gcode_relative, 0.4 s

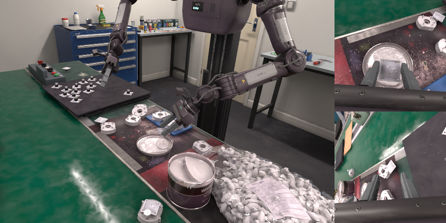R 480 -294 146, 69 41 -60, -18 -70 -69, 42. L 506 112 75, 53 -48 -69, -64 -77 5, 43. Base. Camera 1128 623 557, -70 -56 -45, -65 76 5

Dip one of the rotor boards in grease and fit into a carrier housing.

T1 G91 G1 X33.9 Y-92.2 Z-26.7 A-33.1 B1.3 C10.9 S42.2
T2 G91 G1 X4.9 Y7.6 Z-31.4 A3.3 B2.1 C0.7 S33.3
